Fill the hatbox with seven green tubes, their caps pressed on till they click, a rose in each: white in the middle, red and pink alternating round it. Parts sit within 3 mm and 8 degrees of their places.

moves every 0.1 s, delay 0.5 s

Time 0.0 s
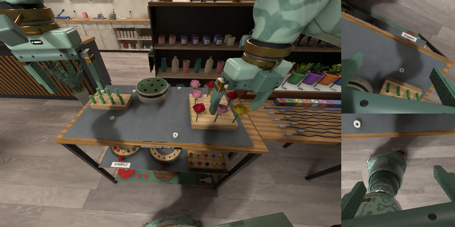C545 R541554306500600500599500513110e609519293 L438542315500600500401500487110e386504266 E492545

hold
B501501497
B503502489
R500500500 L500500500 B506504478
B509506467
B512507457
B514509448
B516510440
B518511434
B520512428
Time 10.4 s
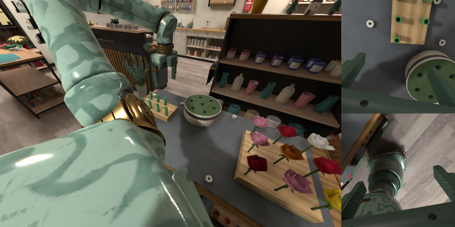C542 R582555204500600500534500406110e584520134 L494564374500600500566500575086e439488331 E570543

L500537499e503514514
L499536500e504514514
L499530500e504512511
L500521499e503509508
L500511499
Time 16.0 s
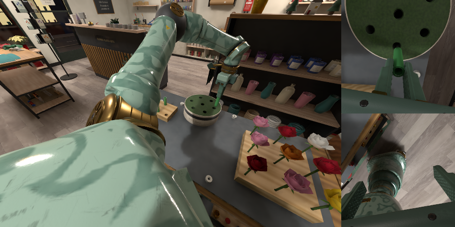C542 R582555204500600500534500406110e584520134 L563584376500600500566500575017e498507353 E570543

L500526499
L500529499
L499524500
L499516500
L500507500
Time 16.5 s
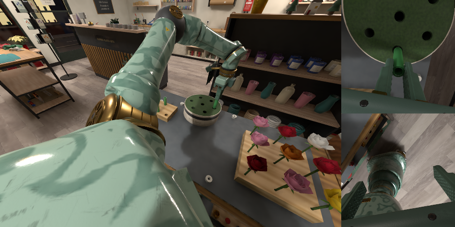C542 R582555204500600500534500406110e584520134 L562588376500600501566499575017e498509354 E570543

hold
hold
L499500500500500500519
hold
hold
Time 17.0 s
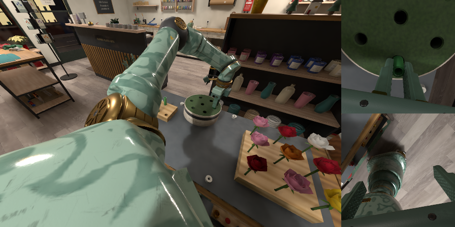C542 R582555204500600500534500406110e584520134 L562601376500600501566500575017e500515355 E570543

hold
L500497500
L500487500
L497476500
L484474500
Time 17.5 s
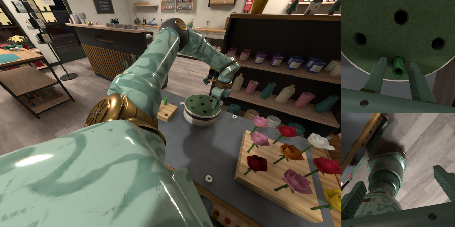C542 R582555204500600500534500406110e584520134 L562602376500600501566500575036e500515356 E570543

L468477502e463490505
L455487503
L448497504
L446502504
L445503504
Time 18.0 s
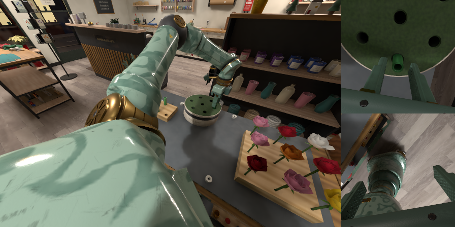C542 R582555204500600500534500406110e584520134 L562597376500600501566499575036e499512355 E570543

L445503503
L446503502500500501503
L446503502
L445503503
L444502503
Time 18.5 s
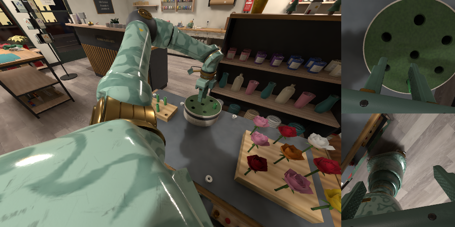C542 R582555204500600500534500406110e584520134 L539591378501600501566499575036e473511358 E570543

L444502503
L445502504499500501500
L449502503
L459501503
L470500502
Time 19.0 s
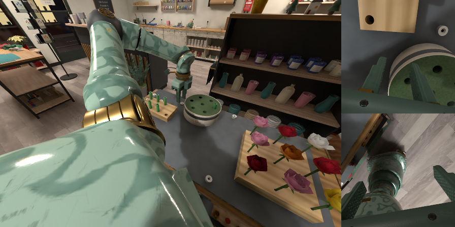C542 R582555204500600500534500406110e584520134 L511593379501600501566499575039e449509352 E570543

L484500501
hold
hold
hold
L499507500
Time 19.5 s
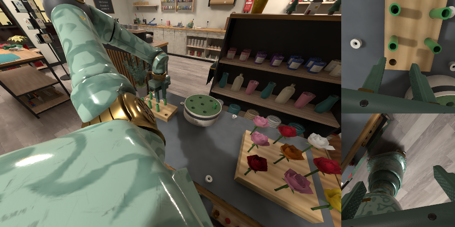C542 R582555204500600500534500406110e584520134 L485594381501600500566500575039e437501341 E570543

L499516500
L500521500
L501522500
L500520500
L499516500
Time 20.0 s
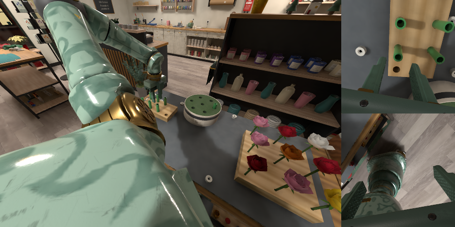C542 R582555204500600500534500406110e584520134 L480595381500600500566500575039e436500339 E570543

L500509500
hold
hold
L499499500500500500473
hold
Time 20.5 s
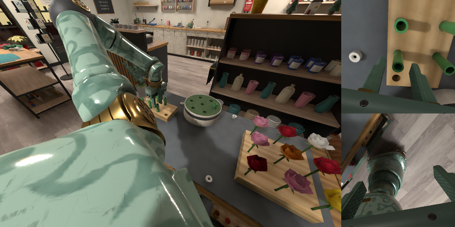C542 R582555204500600500534500406110e584520134 L481605381500600500566500575039e438505344 E570543

hold
hold
L500497499
L500486499
L501473499
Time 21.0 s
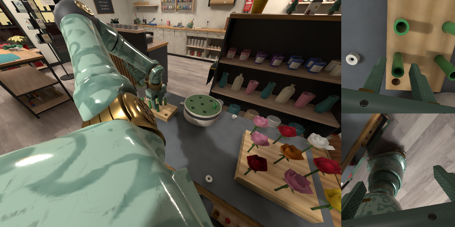C542 R582555204500600500534500406110e584520134 L481607381500600500566500575024e438506345 E570543

L507461498
L516457496
L533468493
L548483490e517502513
L555491489500500500500e522509520
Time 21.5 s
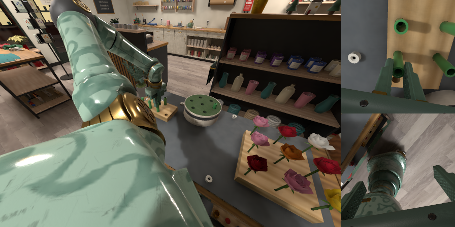C542 R582555204500600500534500406110e584520134 L480603381500600500566500575017e438505343 E570543

L555492489
L555491488
L555491488
L556492489
L556492489
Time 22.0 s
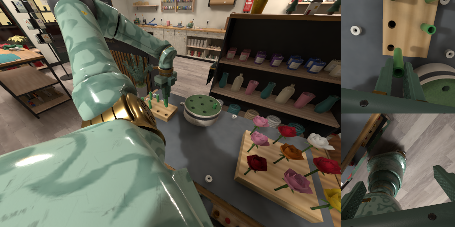C542 R582555204500600500534500406110e584520134 L497588378499600500566500575017e441499342 E570543

L555491489
L552492489
L540501490
L525509494
L511508498
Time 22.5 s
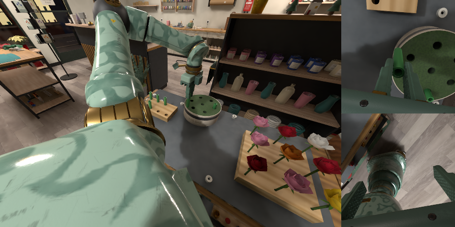C542 R582555204500600500534500406110e584520134 L526583372499600500566501575017e458504353 E570543

hold
L500500500
hold
L500501500
L499505500
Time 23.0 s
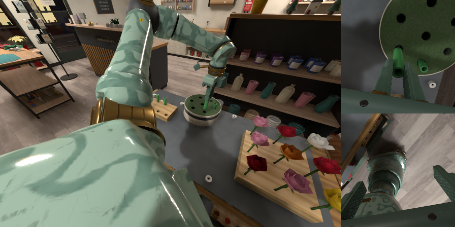C542 R582555204500600500534500406110e584520134 L546582367499600500566501575017e479504355 E570543

L499510500
L500512500
L500514500
L500518500
L499523500
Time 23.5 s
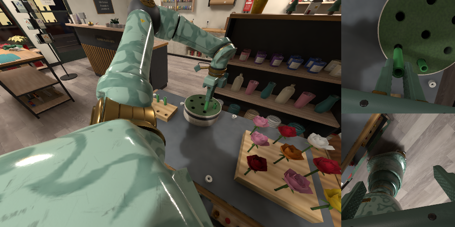C542 R582555204500600500534500406110e584520134 L547584367500600500566500575017e480504355 E570543

L499524500
L499523500
L500518499
L500512499
L499506500
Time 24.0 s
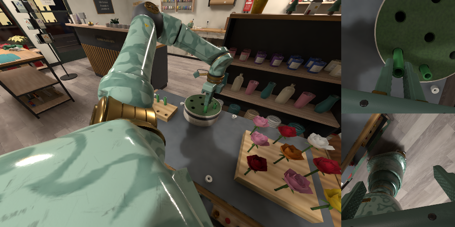C542 R582555204500600500534500406110e584520134 L547592367500600500566500575017e482507356 E570543

hold
hold
hold
hold
L500500500500500500519
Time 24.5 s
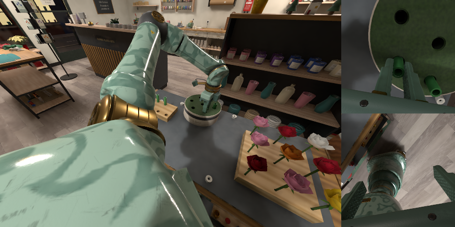C542 R582555204500600500534500406110e584520134 L547602367500600500566500575017e485511358 E570543

hold
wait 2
L500497500
L500486500
L497475501
L483473508
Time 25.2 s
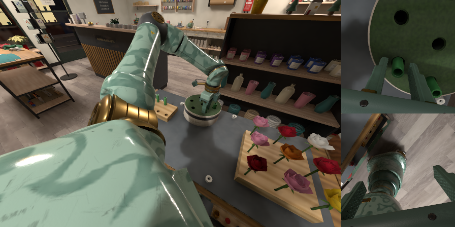C542 R582555204500600500534500406110e584520134 L547602367500600500566500575033e485512358 E570543

L467479517
L456490524
L451500527500500501503
L450505527
L450505527
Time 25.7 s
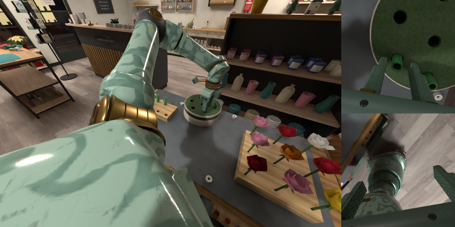C542 R582555204500600500534500406110e584520134 L547598368500600500566500575036e483509357 E570543

L449504527
L448504527
L449504527
L451504526
L460503522
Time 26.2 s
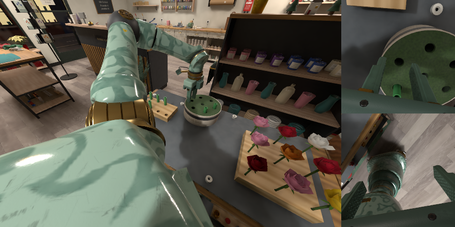C542 R582555204500600500534500406110e584520134 L525592380500600500566500575039e461511356 E570543

L471502516
L485500508
L494499502
hold
L500500500
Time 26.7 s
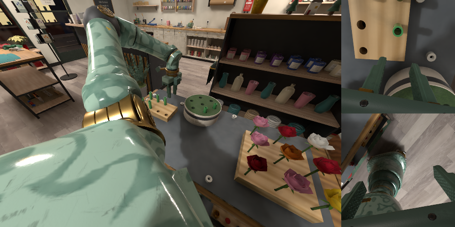C542 R582555204500600500534500406110e584520134 L499595394500600500566500575039e449508351 E570543

L500501500
L500507500
L500514499
L499519500
L499521499
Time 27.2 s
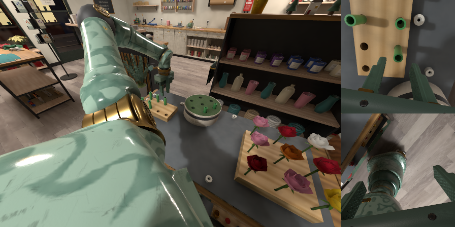C542 R582555204500600500534500406110e584520134 L491595398500600500566500575039e447508350 E570543

L499519500
L500515499
L499509499
hold
hold
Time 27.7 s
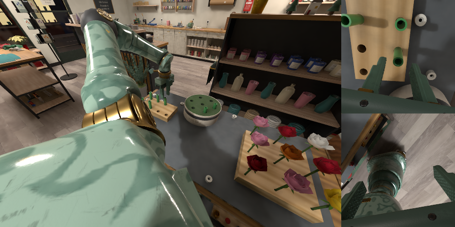C542 R582555204500600500534500406110e584520134 L491601398500600500566500575039e448511352 E570543

L500499500500500500473
hold
hold
hold
L500497500
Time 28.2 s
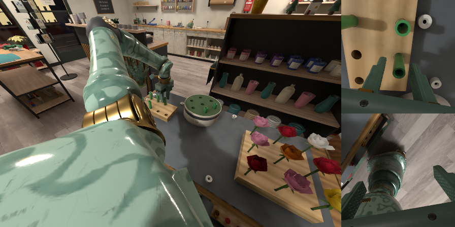C542 R582555204500600500534500406110e584520134 L491608398500600500566500575039e448514354 E570543

L500487500
L500475500
L501461499
L506453499
L519457498
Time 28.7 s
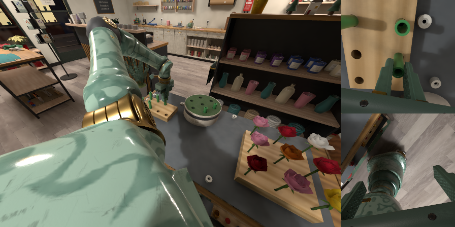C542 R582555204500600500534500406110e584520134 L491608398500600500566500575017e448514354 E570543

L533467497
L545482497
L551494497
L553500497
L553500497
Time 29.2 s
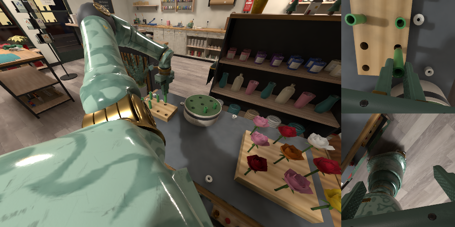C542 R582555204500600500534500406110e584520134 L492592398500600500566500575017e448506350 E570543

L554500497
L554500497
L554501496
L554501496
L553500496
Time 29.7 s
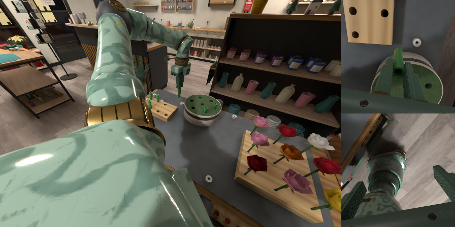C542 R582555204500600500534500406110e584520134 L515583396499600500566501575017e461506354 E570543

L551500497
L541500497
L529500498
L515499500
hold
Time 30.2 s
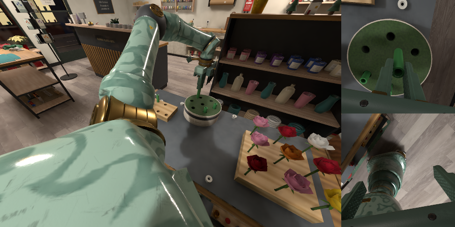C542 R582555204500600500534500406110e584520134 L541583395498600500566501575017e487508356 E570543

hold
hold
hold
hold
L498507500
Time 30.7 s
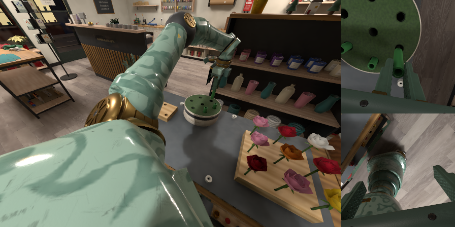C542 R582555204500600500534500406110e584520134 L562583393499600500566501575017e506512352 E570543

L497515500
L498519501
L499521500
L500526500
L500529500
L499525500
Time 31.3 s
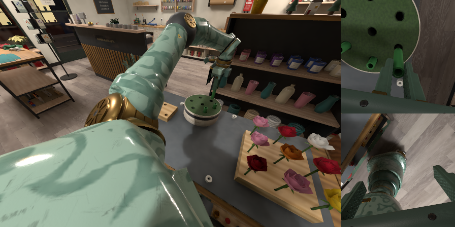C542 R582555204500600500534500406110e584520134 L562584393499600500566500575017e506512353 E570543

L499517499
L499508499
hold
hold
hold
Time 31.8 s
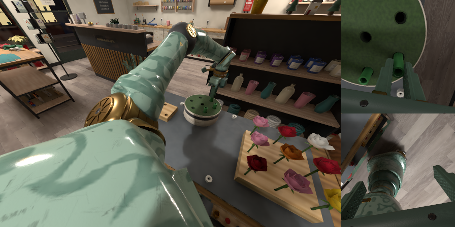C542 R582555204500600500534500406110e584520134 L562597394499600500566501575017e507518354 E570543

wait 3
L499500499500500500519
hold
L499499500
hold
L500492500
L500481500e495493500
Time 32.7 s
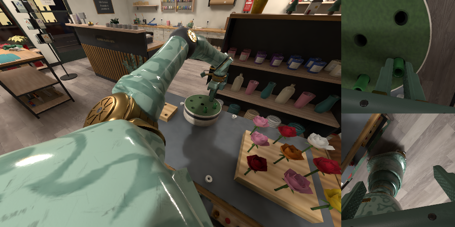C542 R582555204500600500534500406110e584520134 L562602393500600500566500575017e507520355 E570543

L491474499
L474475499
L460482499
L450493498500500500500
L446500498
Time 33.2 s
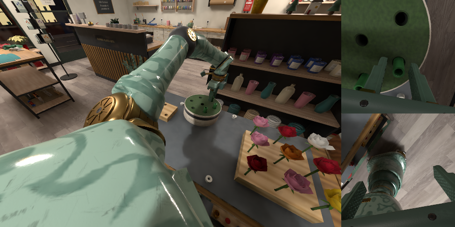C542 R582555204500600500534500406110e584520134 L562601393499600500566500575036e507520354 E570543

L445502498
L444503497500500501503
L444503496
L444503497
L445503497
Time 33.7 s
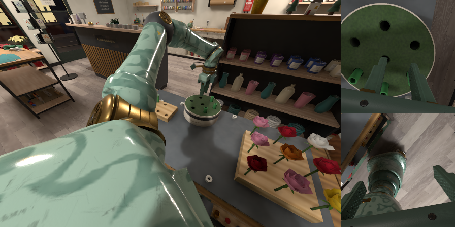C542 R582555204500600500534500406110e584520134 L544592393500600500566499575036e489511357 E570543

L444503497
L443502497
L443502497
L444502497
L445502497
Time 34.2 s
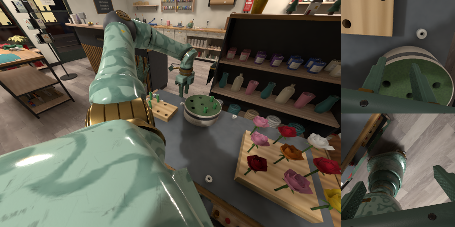C542 R582555204500600500534500406110e584520134 L516593391501600501566499575039e460511356 E570543

L446502498
L453501498
L463501498
L477501499
L490500500
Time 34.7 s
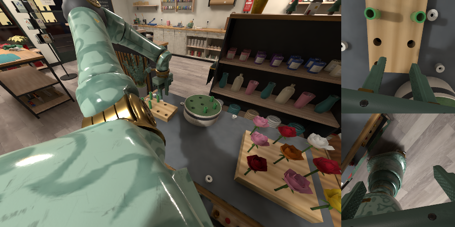C542 R582555204500600500534500406110e584520134 L487595390500600501566499575039e444503346 E570543

hold
hold
hold
hold
hold
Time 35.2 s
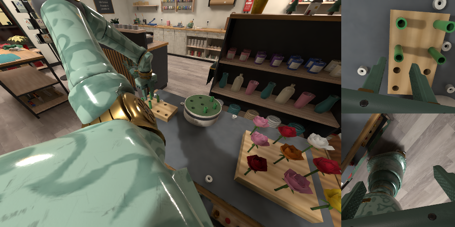C542 R582555204500600500534500406110e584520134 L468596389500600501566499575039e436499338 E570543

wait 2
L501507500
L501515500
L501520500499500500500
L500521501
L500519500
L500515500
L500508500
